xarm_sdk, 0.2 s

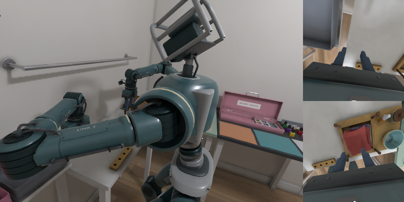R 385 -204 197, 7 -6 -100, -1 -100 6, 46. L 428 172 138, 1 0 -100, -1 -100 0, 44. Base. Camera -44 586 586, 31 -88 -36, -93 -37 10
right.set_servo_cartesian([385.2, -203.9, 196.8, 176.8, -4.2, -0.5])
right.set_gripper_position(352)
left.set_servo_cartesian([428.1, 172.4, 138.3, 179.8, -0.6, -0.4])
left.set_gripper_position(338)
base.move(0.0, 0.0, 0.0)

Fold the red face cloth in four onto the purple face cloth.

right.set_servo_cartesian([385.0, -207.0, 208.8, 177.1, -3.9, -0.5])
left.set_servo_cartesian([428.1, 172.2, 138.5, 179.8, -0.6, -0.4])
base.move(0.0, 0.2, 0.0)
